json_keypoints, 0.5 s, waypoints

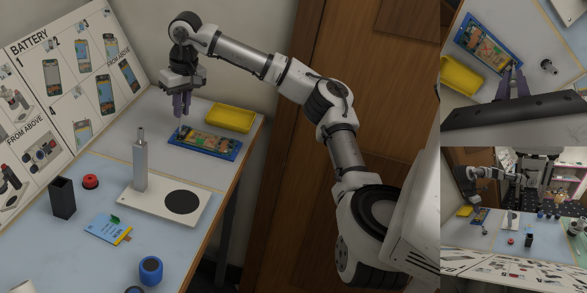R 784 -230 965, 0 0 -100, 39 92 0, 14. Base. Camera 281 561 1577, 34 -72 -61, -86 -50 10
{"arm": {"points": [783.7, -230.1, 1085.2, 777.4, -245.6, 965.2, 790.6, -214.5, 965.2]}, "base": [0.0, 0.0, 0.000]}

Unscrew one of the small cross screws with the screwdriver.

{"arm": {"points": [785.4, -229.5, 1092.8, 781.4, -239.1, 972.8, 788.3, -220.3, 972.7]}}
